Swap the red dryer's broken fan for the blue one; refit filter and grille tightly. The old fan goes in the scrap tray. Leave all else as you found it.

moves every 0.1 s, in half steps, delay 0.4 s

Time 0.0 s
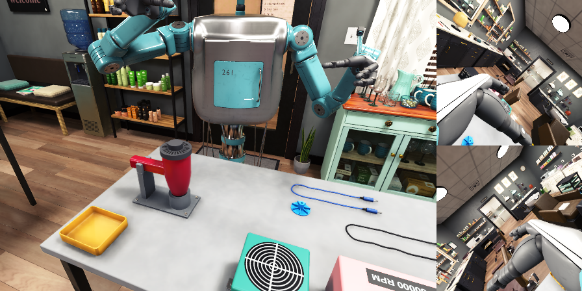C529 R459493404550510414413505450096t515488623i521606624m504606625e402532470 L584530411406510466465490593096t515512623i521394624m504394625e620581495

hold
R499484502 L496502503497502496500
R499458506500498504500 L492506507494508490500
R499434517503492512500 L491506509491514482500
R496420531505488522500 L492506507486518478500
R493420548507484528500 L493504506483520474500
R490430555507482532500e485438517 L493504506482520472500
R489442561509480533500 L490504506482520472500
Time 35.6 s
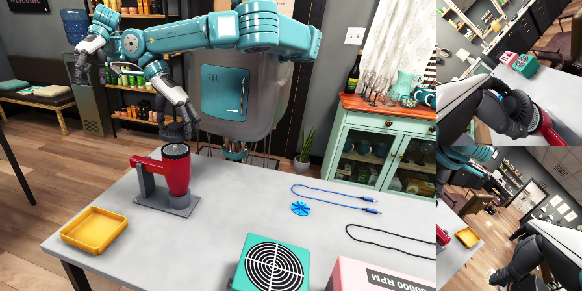C529 R408543427494597477477476406055t515499624i515594625m506544574e392536523 L475561388500600500415500553079t515499625i524406626m506406625e522504391

R598522442512486499500t500510500i500488500 L569592486501538498500
R596522442512486499500t500509500i500493500 L558598490500540500500e551552462
R596524442510486498500t500508500i500495500 L550604493500540500500e540560468
R596526442510486498500t500501499i500496499 L543608494500538500500e535572472
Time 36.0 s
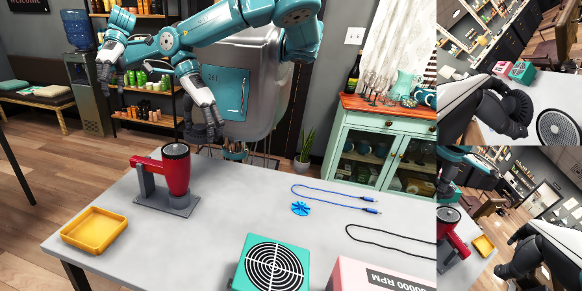C529 R429547414497599484486484402031t515514624i515577625m506544574e395543497 L493564384500600500432500573079t515499625i524406626m506406625e537489386

R595530443510486498500t501513496i502483495m500500498 L532610493500538500500e540590472
R594532442509486500500t500502500i500498500m500500501 L525610494500538500500e546608478
R587536448507488499500t501512498i501491498m500500499 L520610496500538500500e548616487
R573538457505490498500t499495502i498507503m500500501 L512604497499534502500e547608498
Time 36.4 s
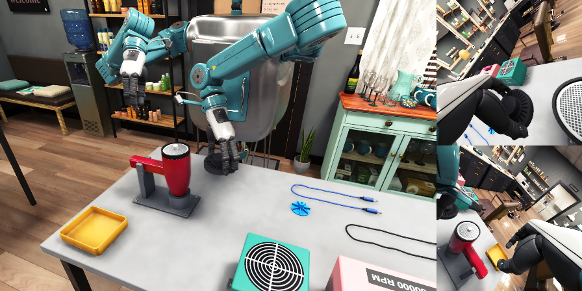C529 R450552402499600492496492400016t515525624i515569625m506543574e404544475 L504586382500600500455500590079t515499625i524406626m506406625e547499379

R548540474t500501500i500499500 L507588499499526502500e538590505
R521534488t499495502i499506502 L503568499499516502500e525568507
R506520496500500500500 L499548497e514548509
L498532499e507534508
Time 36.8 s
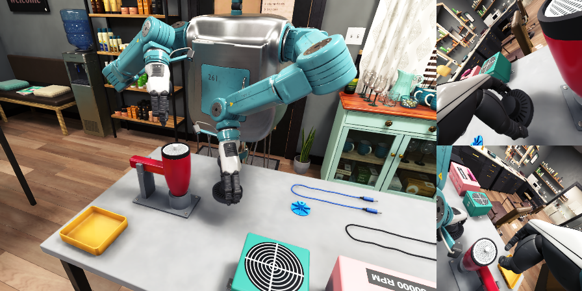C529 R468559391500600499505499400004t516533623i516560624m506543573e417545459 L509609381500600501481499598079t515499625i524406626m506406625e556520375

Rt500499500 L501516498500500500500e505518504
Ri500501500
R497500501
hold
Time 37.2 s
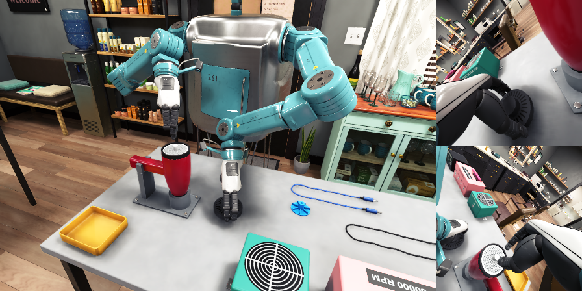C529 R473565389500600500506500400011t515528625i515565626m506543574e422547457 L510622381500600501491499600079t515499625i524406626m506406625e562535376

hold
L500500500
hold
hold
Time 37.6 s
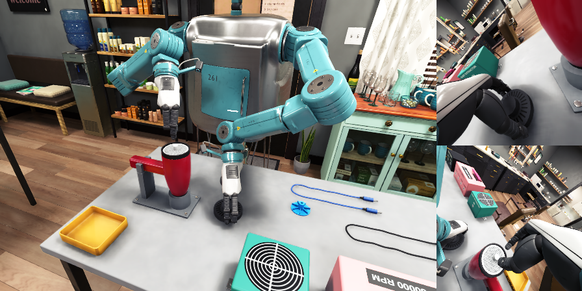C529 R473565389500600500506500400011t515528624i515565626m506543574e422547457 L510623381500600501492499600079t515499625i524406626m506406625e562537376

R501514498 Lt500487500i499506500m501507500
R501528498 L500498500t500499500i500501500m500501500
R501536498 Lt500501500i500499500m500499500
R498536499 L500496500t500501500i500498500m500498500
R500530500 Lt500501500i500498500m500498500
R500520500 Lt500502500i500497500m500497500
R500510500 L500496500t500506500i500494500m500493500
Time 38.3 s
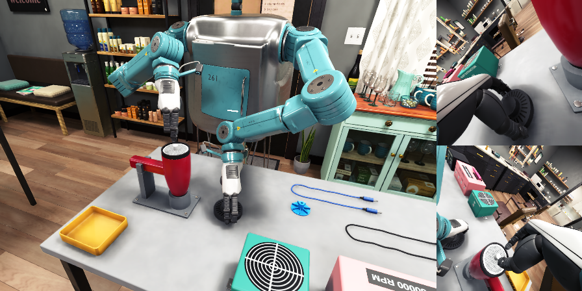C529 R473567389500600500506500400012t515528624i515565626m506543574e422549457 L510623381500600501492499600080t515501624i524405625m506405625e562537376

L500492500t500506500i500496500m500494500
L497474501499500502500i500497500
L496460500500502504500
L494462499501506516500
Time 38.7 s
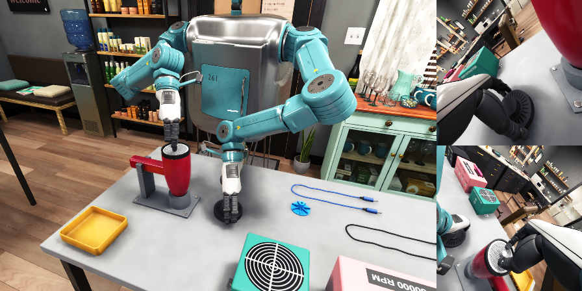C529 R473573388500600500506500400012t515528624i515565626m506543574e422552459 L510623381500600501491499600085t515503624i524402625m506403625e563537376

L493472501502508528500t500501500
L492480503505510536500
L493484501504510537500e578508508
L494486499504510537500
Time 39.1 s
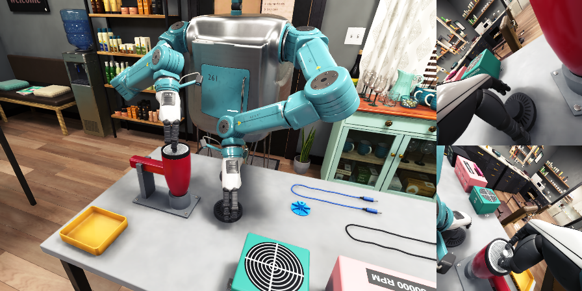C529 R473574388500600500506500400012t515528624i515565626m506543574e422552460 L510618381498600500492499600096t515508624i524397625m506397625e564535376

L496488500504510537500
L493486501504510537500
L490486502504510537500
L488484501504510537500
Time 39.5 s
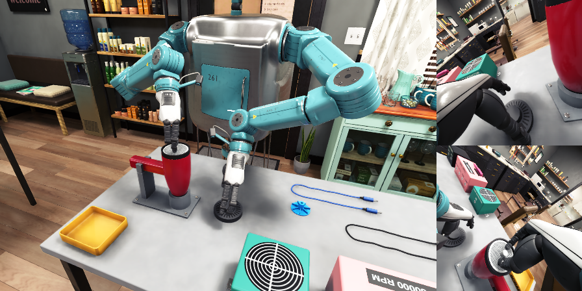C529 R473574388500600500506500400012t515528624i515565626m506543574e422552460 L507613381476597504499496600096t515509624i524397625m506397625e577534376

L488484501504510537500e558518527
L487482500504510537500
L484480501504510537500
L479478501504510537500e535524525
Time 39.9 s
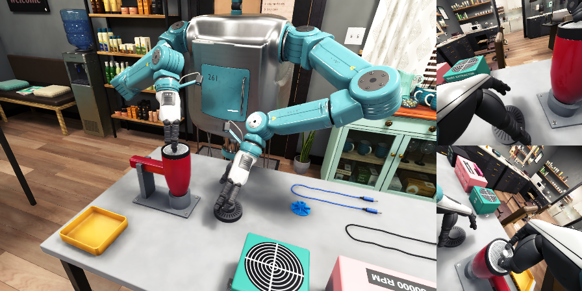C529 R473574388500600500506500400012t515528624i515565626m506543574e422552460 L504610382452587509508494599096t515509624i524397625m506397625e591535379

L475476501504510537500e535534530
L472472502504510537500e527540533
L468466503504510537500e519544531
L458460505504510537500e506550529
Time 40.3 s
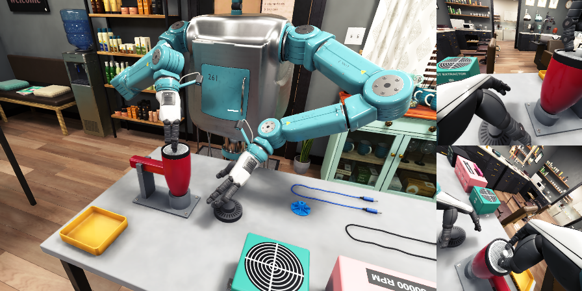C529 R473574389500600500506500400012t515528624i515565626m506543574e422552460 L501605382431571516517494598096t515509624i524397625m506397625e601538384

L448458507503510535500e494554526
L445468509502506523500e478554518
L443488513501502512500e465552512
L443504517e457550511
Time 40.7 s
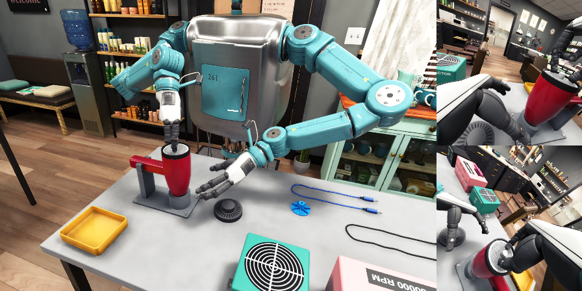C529 R473574389500600500506500400012t515528624i515565626m506543574e422552460 L494598383417550524526496597096t515509624i524397625m506397625e606546391

L446514516e456548513
L458516513e465540512
L473510510e478526509
L488504503e488512506
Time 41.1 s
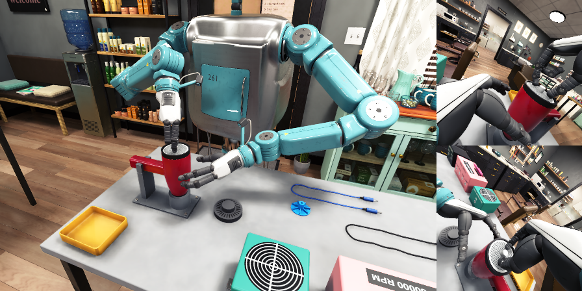C529 R473574389500600500506500400012t515528624i515565626m506543574e422552460 L483592385411534529531499595096t515509624i524397625m506397625e602557394

hold
hold
hold
Rt500505500i500494500 Lt500494500i500505500m500506500
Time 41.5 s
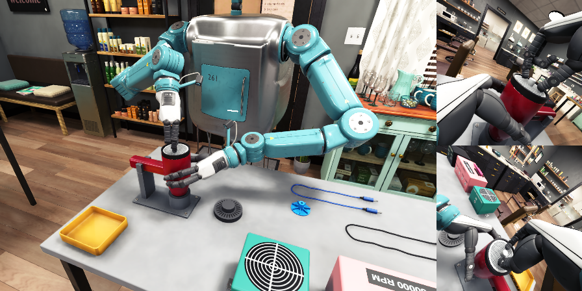C529 R473574388500600500506500400012t515528624i515565626m506543574e422552460 L474594388411534529531500595096t515509624i524397625m506397625e595565397

R501502498
Rt500505500i500494500 Li500504500
Rt500505500i501494500 L500500500t501501501i500504500m500505501
R500500500t500505500i500499500 Li500505500m500505500
Rt500505500 Lm500505500
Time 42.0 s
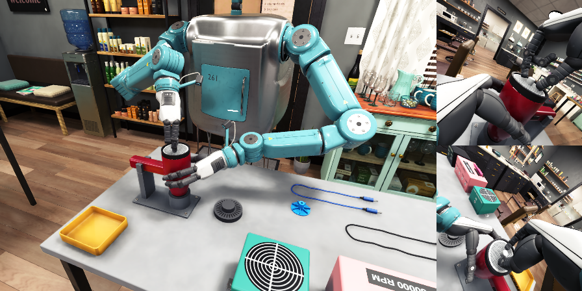C529 R473574388500600500506500400008t515530624i515563626m506543574e422552460 L474594388411534529531500595093t515508624i524400626m506400625e594565397

Rt500506498i501492498 Li500504500m500505500
Rt501511496i502485495m500500497 Li500504500m500505500
Rt502516493i504480492 Lt500501500i500505500m501500500
Ri503482493m500500497 Li500504500m500499500
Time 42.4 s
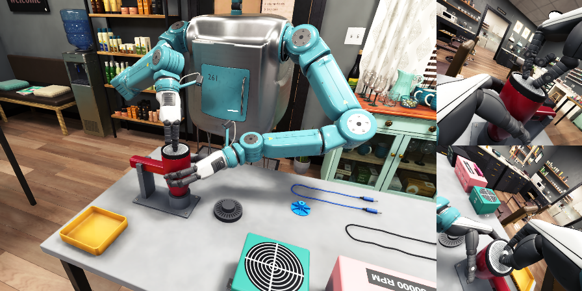C529 R473574388500600500506500400002t515534625i516559626m506543574e422552460 L474594388411534529531500595086t515507625i524406626m506406625e595565397

Rt502518493m500500497 Li499500500
Rm500500497 Lt500495501i500501500m500503500
Rm500500497 Lt500489502i500504500m500506499
Lt500483503i500508500m500509499
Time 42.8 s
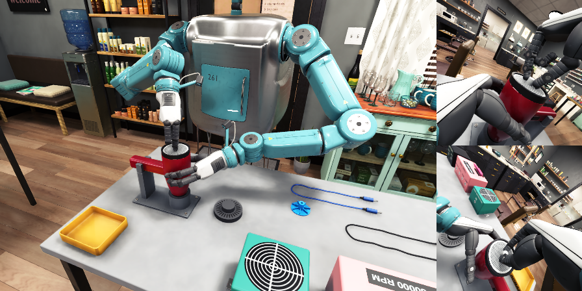C529 R473574388500600500506500400001t516534624i517556625m506543571e422552460 L474594388411534529531500595084t515508624i524411625m506409625e594565397

Rt501518494m500500497 Lt500485502i499508500m500508499
Lt500487501i499509500m500509499
R500496500
R500492500t502518494m500500497 Lm500510499
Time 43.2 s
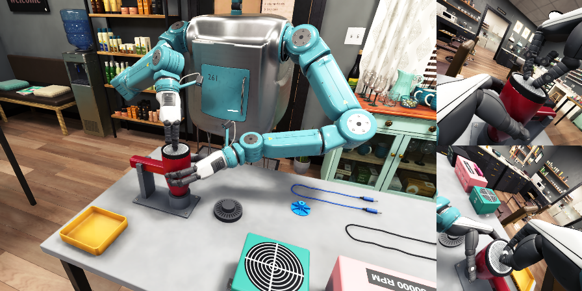C529 R473574388500600500506500400001t515534624i516556625m506544568e422552460 L474594388411534529531500595076t515502626i524412625m506411625e594565397

R500488500
R500486500
R500484500t502518494m500501498
R500482500
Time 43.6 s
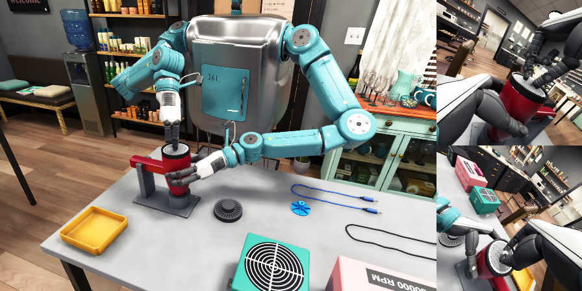C529 R473574388500600500506500400001t515534624i516556626m506544566e422552459 L473594388411534529531500595072t515499626i524412625m506411625e594565397

R500478500
R500474500
R497466512
R489460532500502500500
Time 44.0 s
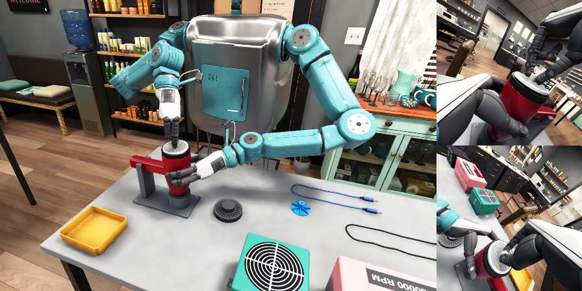C529 R473571388500600500506500400001t515535624i516557626m506544563e422551459 L474594388411534529531500595072t515499626i524413625m506412625e594565397

R480466561
R472486588500504500500
R466514599500506500500
R466542599500506500500
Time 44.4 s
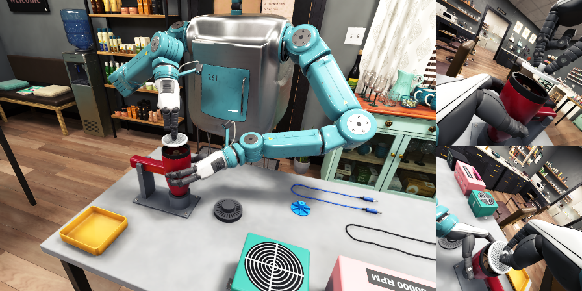C529 R473565390500600500506500400001t515535624i516557626m506545562e421549457 L474594388410534529531500595072t515500626i524413625m506412625e594565397

R469564589502506501500
R474582578503504499500
R479596563503504499500e476538597
R485604550502506501500e483534592
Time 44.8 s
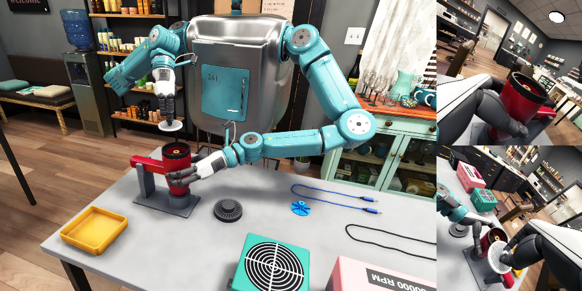C529 R467564407500600499503499400001t515535624i516557626m506545562e414551466 L474594388410534529531500595072t515499626i524413625m506412625e594565397

R488608539502506501500
R491612529500506500500
R492612521
R495610515500504500500
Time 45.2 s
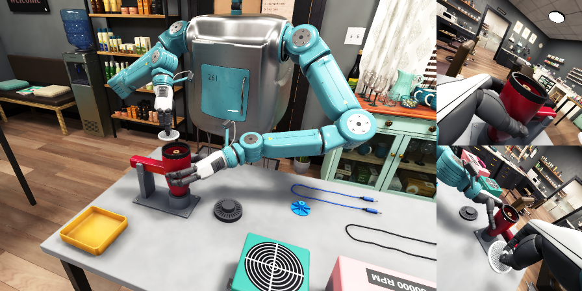C529 R461582423500600500499500400001t515535624i516557626m506545562e407559486 L474594388411534529531500595072t515499626i524413625m506412625e594565397

R498598510500504500500
R500578504500504500500
R500556500
R500540500
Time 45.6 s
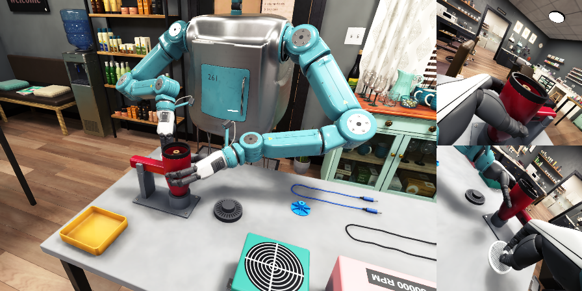C529 R460605428500600500496500400001t515535624i516557626m506545562e408566502 L474594388411534529531500595072t515499626i524413625m506412625e594565397

R499526502
hold
R500502500
hold
